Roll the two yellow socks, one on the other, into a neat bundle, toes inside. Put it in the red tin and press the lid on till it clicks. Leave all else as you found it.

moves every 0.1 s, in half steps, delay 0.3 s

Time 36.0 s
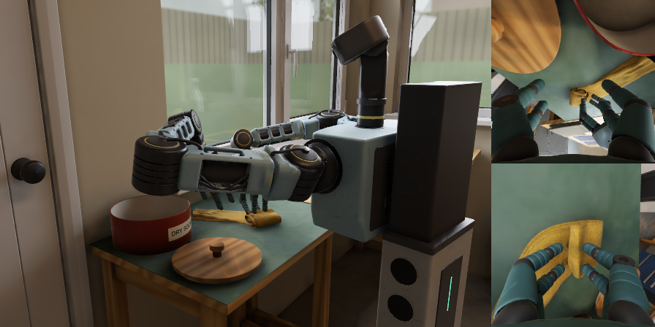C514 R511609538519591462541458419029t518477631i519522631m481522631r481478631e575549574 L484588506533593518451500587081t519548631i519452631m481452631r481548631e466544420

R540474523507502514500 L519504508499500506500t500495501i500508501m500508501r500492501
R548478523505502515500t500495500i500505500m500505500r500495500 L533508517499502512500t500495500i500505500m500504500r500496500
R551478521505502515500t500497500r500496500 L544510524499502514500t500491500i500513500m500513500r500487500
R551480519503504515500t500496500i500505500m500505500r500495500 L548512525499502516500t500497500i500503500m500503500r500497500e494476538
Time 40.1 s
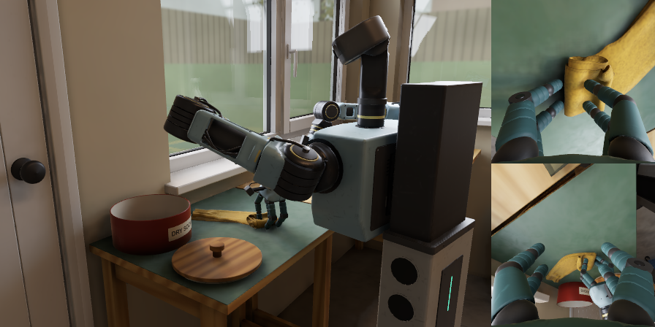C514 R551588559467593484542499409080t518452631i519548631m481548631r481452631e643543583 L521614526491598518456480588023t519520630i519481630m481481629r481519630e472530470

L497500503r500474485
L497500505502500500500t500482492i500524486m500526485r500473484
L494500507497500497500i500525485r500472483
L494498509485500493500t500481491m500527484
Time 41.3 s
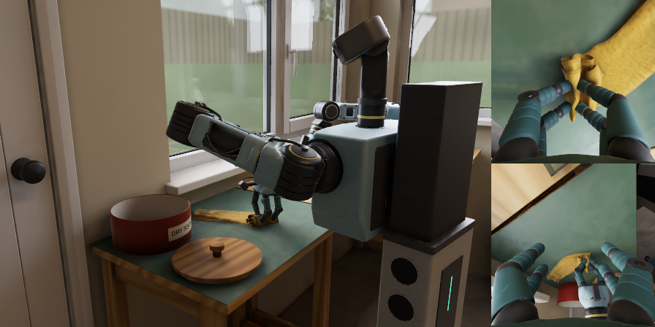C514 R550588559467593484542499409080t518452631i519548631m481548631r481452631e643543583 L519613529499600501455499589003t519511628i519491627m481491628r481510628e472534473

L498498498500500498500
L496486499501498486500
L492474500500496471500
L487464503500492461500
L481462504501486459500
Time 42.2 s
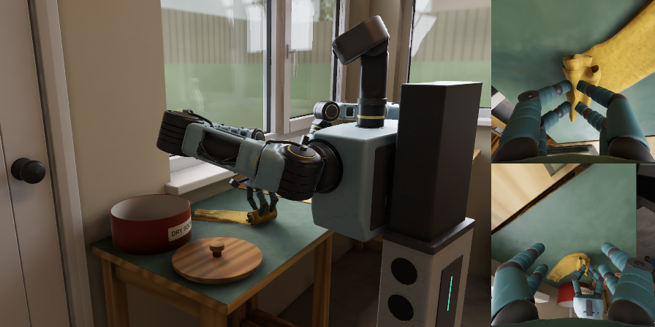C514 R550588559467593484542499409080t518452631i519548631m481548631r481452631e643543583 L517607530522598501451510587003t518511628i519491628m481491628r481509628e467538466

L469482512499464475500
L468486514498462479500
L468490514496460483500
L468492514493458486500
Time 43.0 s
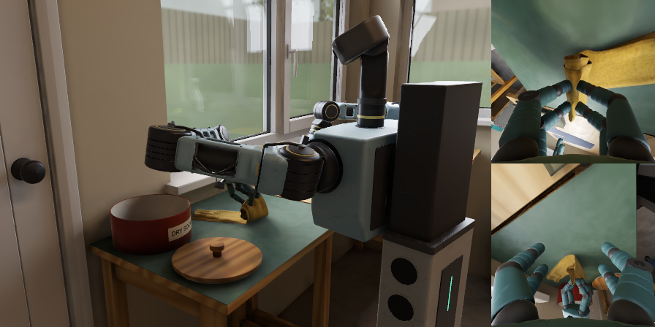C514 R550588559467593484542499409080t518452631i519548631m481548631r481452631e643543583 L507600535546587515426529560003t518511628i519491628m481491628r481509628e463544453

L468514518475466491500
L470518516472470490500
L472524516468474489500
L474530515464480488500
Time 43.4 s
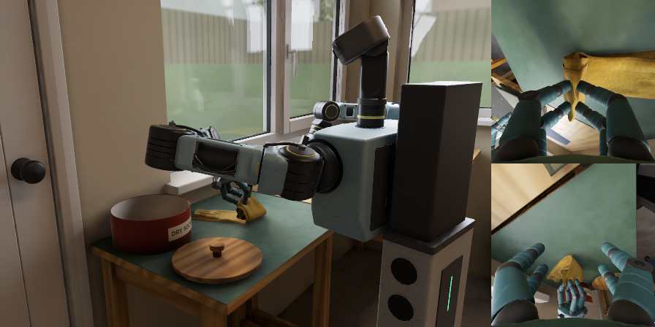C514 R550588559467593484542499409080t518452631i519548631m481548631r481452631e643543583 L501601538548586516417539538003t518511628i519491628m481491628r481509628e463543454

L477534513462486488500
L481534512462490488500i500528482r500471482e522522568
L488522508474494498500t501487494i500520489m500521489r500479489e519506553
L493508503488498510500t501499500i500503499m500504499r500496499
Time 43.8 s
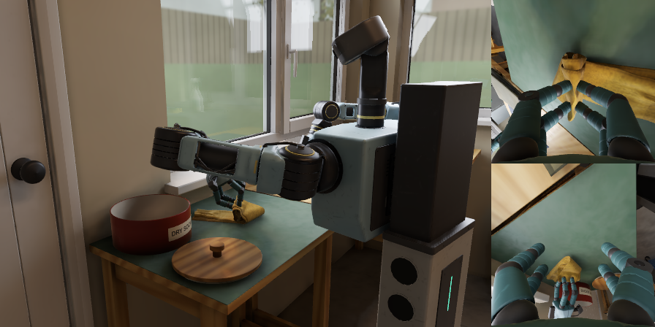C514 R550588559467593484542499409080t518452631i519548631m481548631r481452631e643543583 L496605541553585506416551517003t518511628i519491628m481491628r481509628e464545461

L498496498498500520500t501508503i500490503m500491503r500509503
L498492498503500523500t500511503i500486503m500487503r500513503
L498494498503500523500t500511502i500486503m500486502r500514502
L496490499503500523500r500509501
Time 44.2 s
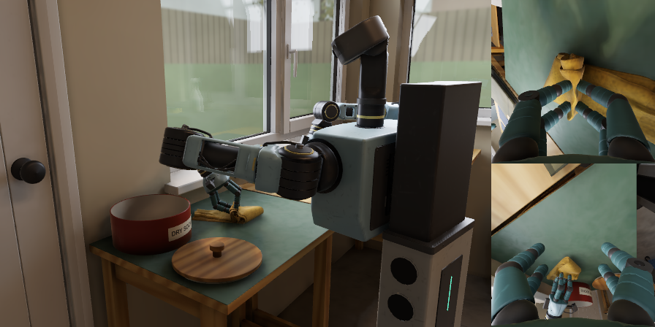C514 R550588559467593484542499409080t518452631i519548631m481548631r481452631e643543583 L494609543553585495416553507005t519512629i519491628m481490629r481510629e467547470

L490476500503502525500m500495500
L484460499503504525500i500498500r500502500
L494452499502512527500
L509454498504522528500t500501500m500499500e517454508
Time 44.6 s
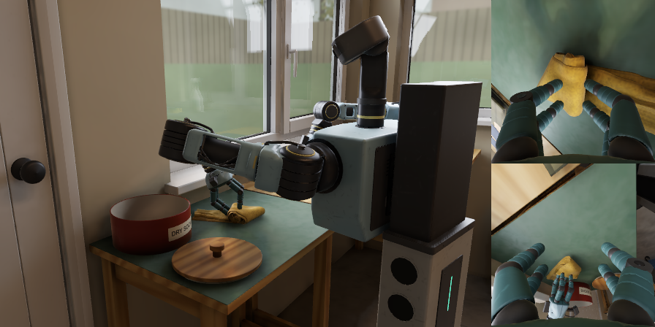C514 R550588559467593484542499409080t518452631i519548631m481548631r481452631e643543583 L493608543541591497409541508031t519524631i519477631m481477631r481523631e468543469

L523462497504528528500
L532468495507532526500
L535478491509532526500
L537486488509532526500
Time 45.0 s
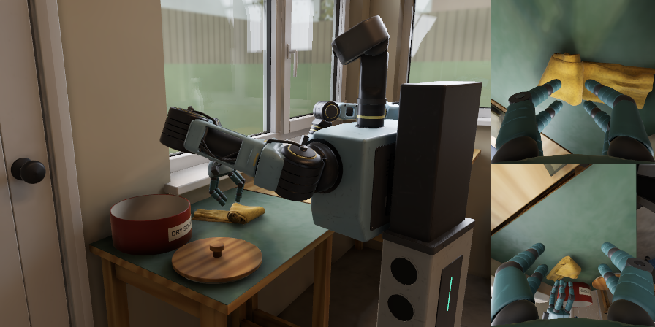C514 R550588559467593484542499409080t518452631i519548631m481548631r481452631e643543583 L492601543525597496405525516033t519525631i519476631m481475631r481524631e469536469

L540494484511532525500
L542498485511530525500
L543500483513530523500e514472501
L543502483511530523500
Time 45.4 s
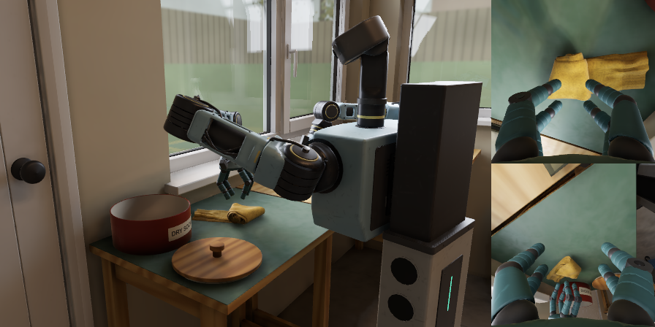C514 R550588559467593484542499409080t518452631i519548631m481548631r481452631e643543583 L497597542511599497406511533033t519525631i519476631m481475631r481525631e472530470

L543502483511532523500
L541504482511530523500
L529502488509522516500
hold
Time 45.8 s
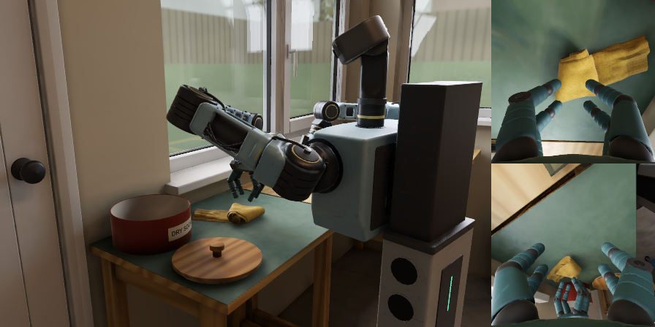C514 R551588559467593484542499409080t518452631i519548631m481548631r481452631e643543583 L504597539494600505415492551033t519525631i519476631m481475631r481525631e474525470

hold
hold
L504524499502502502500
L510550500503506505500i500499500r500501500
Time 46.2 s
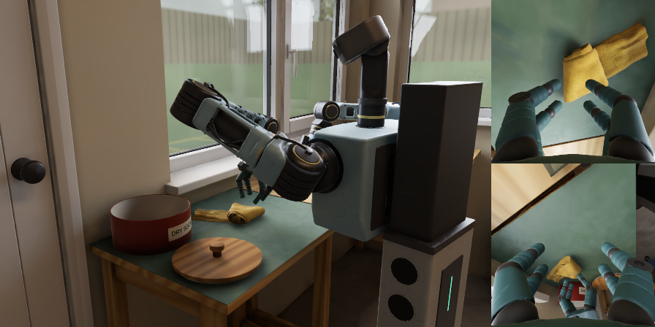C514 R551588559467593484542499409080t518452631i519548631m481548631r481452631e643543583 L509598538486598511422482560033t519525631i519476631m481475631r481525631e476522470

L514568501505508507500e508516530
L514570503505508505500e508516530
L510558500505506503500
L504544499503502503500t500499500i500501500r500499500
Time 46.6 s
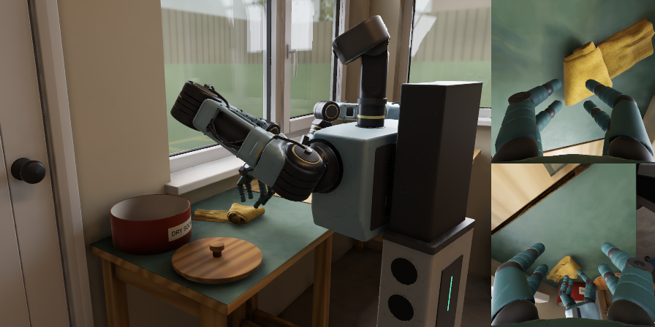C514 R551588559467593484542499409080t518452631i519548631m481548631r481452631e643543583 L510603538485598512424481562034t519525631i519475631m481475631r481525631e476523472

L500526498505500503500t500494498i500509498m500508498r500491498
L496512501507500506500t500487496i500519494m500518494r500481494
L496502501507500508500t500479492i500531486m500530487r500469486
L496500501507500508500t500476489i500534481m500534482r500466481
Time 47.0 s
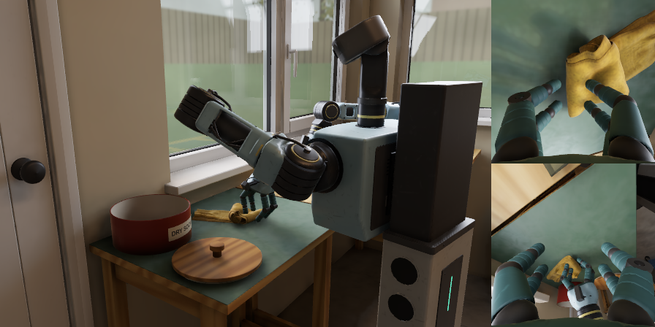C514 R551588559467593484542499409080t518452631i519548631m481548631r481452631e643543583 L511613538483597515426477564033t519524631i519475631m481475631r481525631e477526476

L496500501507500508500t500481491i500525485m500526485r500473484
L495500503t500483493i500523487m500525486r500474485
L493498503500500500500t500482492i500524486m500525485r500473484
L493496505495500495500i500525485m500526485r500472483
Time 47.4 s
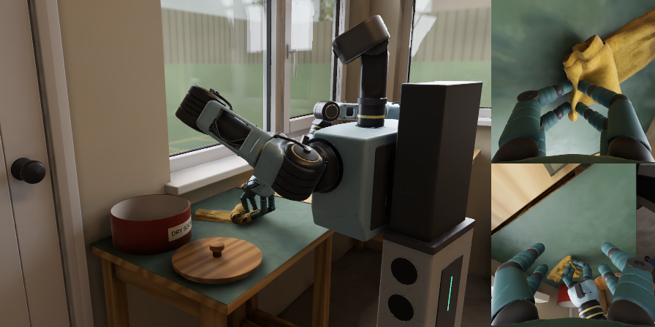C514 R551588559467593484542499409080t518452631i519548631m481548631r481452631e643543583 L510613539479596519427472563003t519512627i519493626m481491626r481510627e478526477

L490496506485500484500t500482491i500526484m500527484r500471482
L490496506477500475500
L488494508472500467500t500481491m500527483
L489494506473500465500i500527483
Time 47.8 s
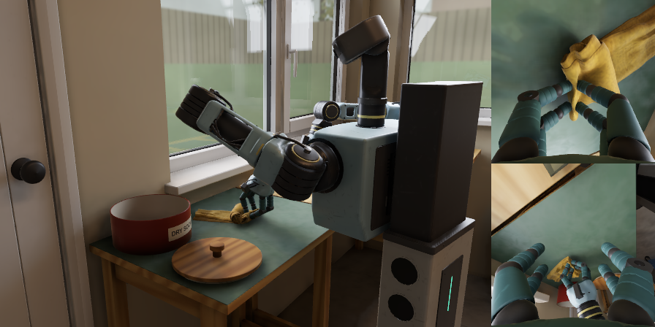C514 R551588559467593484542499409080t518452631i519548631m481548631r481452631e643543583 L509613540479596518427472563003t519511628i519492627m481491627r481510628e478526477

L493494505481500475500m500528482
Li500528482r500470481e499510504
Lt500481490i500529482
L500500498
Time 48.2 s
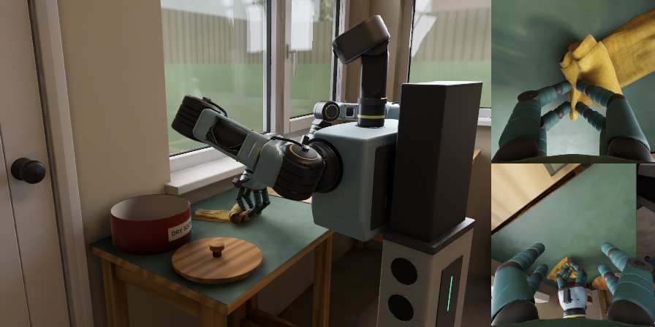C514 R550588559467593484542499409080t518452631i519548631m481548631r481452631e643543583 L508612541497600502424496565003t519510628i519491627m481491628r481510628e475531477

Lm500529481
L498498498503500497500
L497486497509498486500
L493474496516496473500
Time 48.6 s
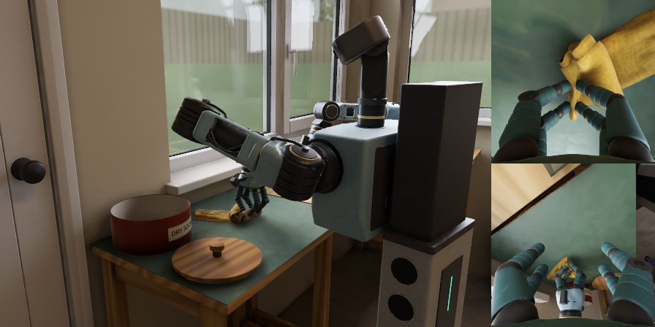C514 R551588559467593484542499409080t518452631i519548631m481548631r481452631e643543583 L508612541500600500424500565003t519510628i519491628m481491628r481510628e475532477

L487464495520490465500
L480462496523486462500i500529481
L476464497522480464500
L473468500521476468500e472520430
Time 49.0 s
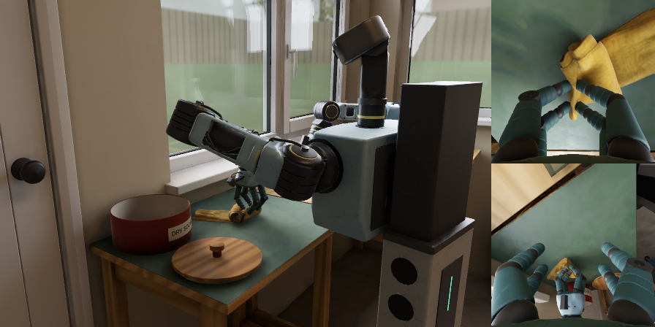C514 R551588559467593484542499409080t518452631i519548631m481548631r481452631e643543583 L507609542509599505424504564002t519510628i519491628m481491628r481510628e472533473

L471472500520470472500e479516436
L469474501518464475500e483516439
L467478501515460479500e487514446
L469482501512458480500e492508453
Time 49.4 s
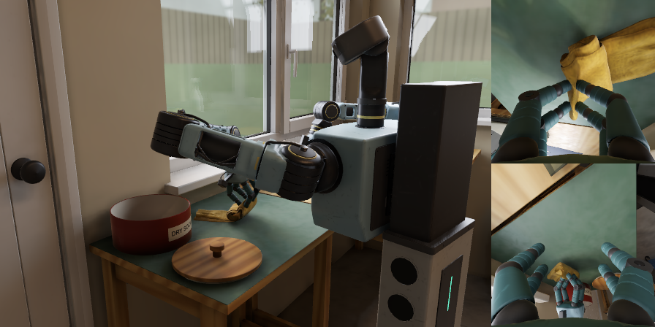C514 R550588559467593484542499409080t518452631i519548631m481548631r481452631e643543583 L504604542526595518419511557002t519510628i519491628m481491628r481509628e466537460

L469486501510456484500
L469490501505456485500
L469494501501456488500
L469496503496454489500r500469480
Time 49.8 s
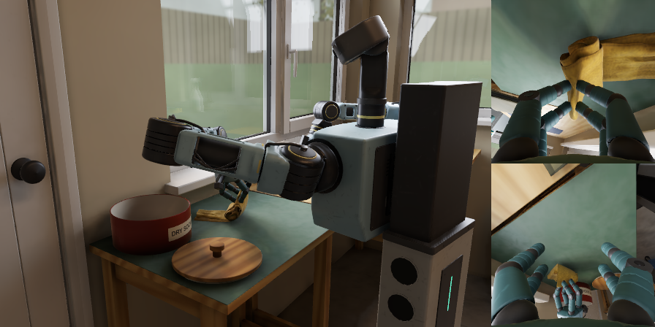C514 R550588559467593484542499409080t518452631i519548631m481548631r481452631e643543583 L499600543533588534410519540002t519510628i519491628m481491628r481510628e463539450

L468500505492454488500
L468502505490456488500
L466506505485458484500
L466510505483460482500e503492515
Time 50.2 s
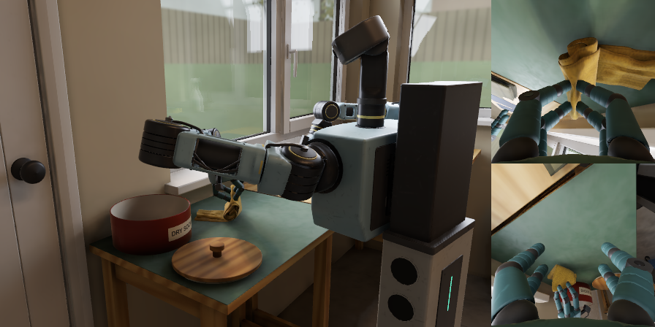C514 R550588559467593484542499409080t518452631i519548631m481548631r481452631e643543583 L492599544529585544404527511002t519510628i519491628m481492628r481510629e463539445

L466516505478464479500
L466518507476468476500
L468524507473474474500
L470528506471480471500
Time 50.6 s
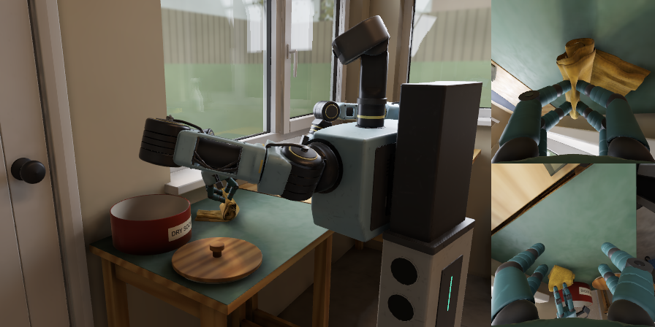C514 R550588559467593484542499409080t518452631i519548631m481548631r481452631e643543583 L486600545526586544408536485002t519510628i519491628m481492628r481510629e463539445

L474532505470486467500
L478532506472490469500t500481490m500528482
L487522503477494483500t500487494i500521488m500520488r500477487
L494510501484496501500t501500500i500504498m500503498r500495497
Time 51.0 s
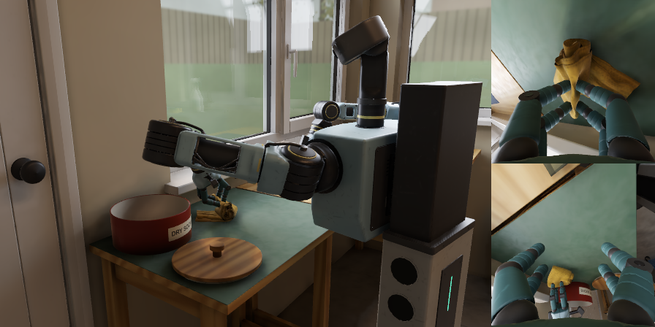C514 R550588559467593484542499409080t518452631i519548631m481548631r481452631e643543583 L481604546534588534418546465002t519510628i519491628m481492628r481510629e463541451

L498498498486498515500t500509503i500491503m500490503r500508502
L498494498488500520500t500512503i500487503m500486503r500512502e512470521
L498492498487500522500t500512502i500485503m500485503r500513502
L497490497489500522500
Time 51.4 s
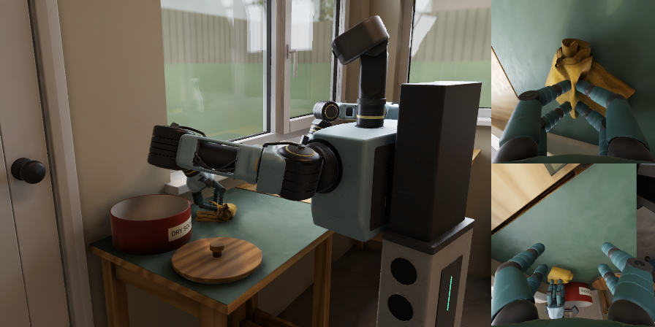C514 R550588559467593484542499409080t518452631i519548631m481548631r481452631e643543583 L479608547541588523424547456004t519511629i519491628m481491628r481511629e464544458

L492476492489502522500i500495500m500495500
L488460489489506522500i500498500m500498500
L495452495489516524500
L508454502489526524500i500499500r500501500
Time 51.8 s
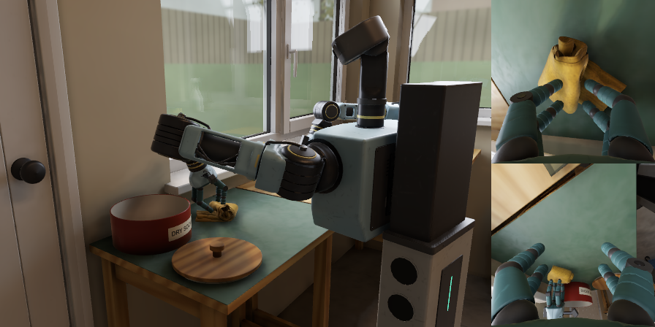C514 R550588559467593484542499409080t518452631i519548631m481548631r481452631e643543583 L478607546530594517419534453031t519524631i519477631m481477631r481523631e466539462

L521462509489532524500
L529468508491534525500
L534476505493536525500e526470532
L539484500495538523500e525470526
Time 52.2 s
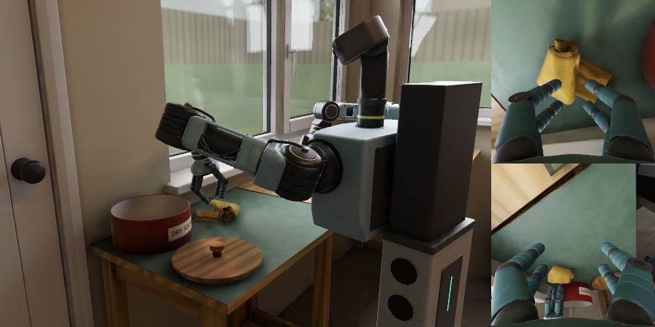C514 R550588559467593484542499409080t518452631i519548631m481548631r481452631e643543583 L477600545517598508410519460033t519524631i519476631m481476631r481524631e468534464

L544492495497538522500
L549496492497538522500
L551498491499538522500
L551498491499536522500
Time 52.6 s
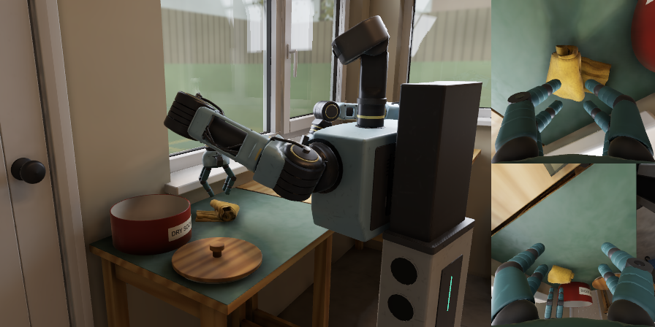C514 R550588559467593484542499409080t518452631i519548631m481548631r481452631e643543583 L482596546505600502403506477033t519524631i519475631m481476631r481525631e472528470

L549500490499536522500
L547500492498534520500
L532500493499526514500
L517500496e510490508
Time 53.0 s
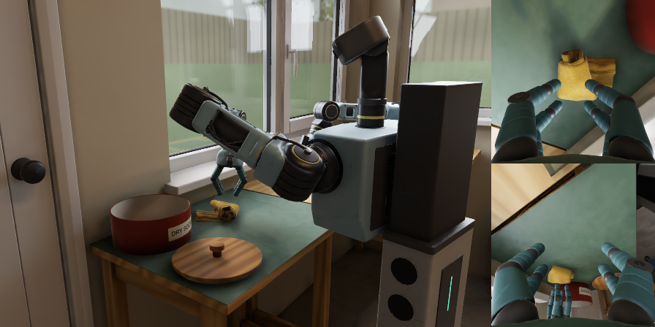C514 R550588559467593484542499409080t518452631i519548631m481548631r481452631e643543583 L491596545490600502400490502033t519524631i519475631m481476631r481525631e475525472

hold
hold
hold
L500526500501498504500t500501500m500499500
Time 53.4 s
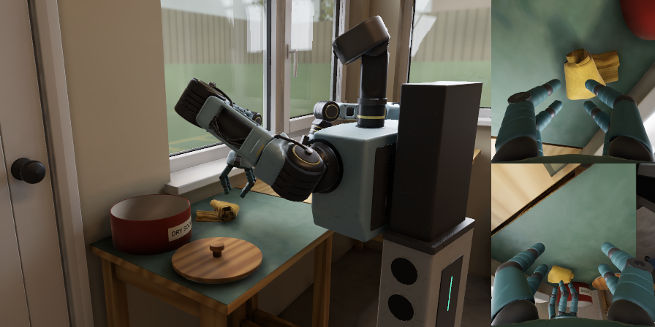C514 R551588559467593484542499409080t518452631i519548631m481548631r481452631e643543583 L496596544483598503403482516033t519524631i519475631m481476631r481525631e478522474

L500556500500496508500
L502576502501496513500
L499578504501496513500e513520536
L500566502502498509500
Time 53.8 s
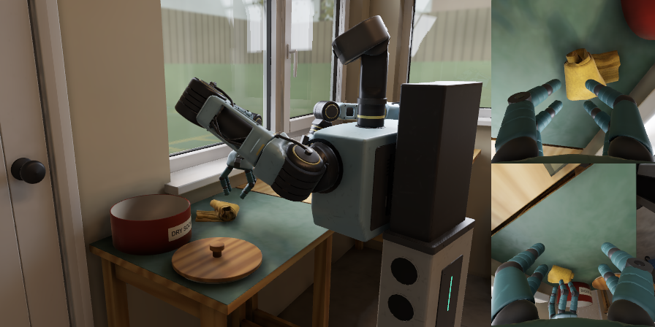C514 R551588559467593484542499409080t518452631i519548631m481548631r481452631e643543583 L496598545481598503403481516034t519525631i519475631m481475631r481525631e478522474

L500550498t500499500i500501500m500501500r500499500
L498528498503500507500t500492498i500511497m500511497r500489497
L497514497502500509500t500485495i500522492m500522492r500478492
L494506499501500513500t500477491i500533485m500533485r500467485
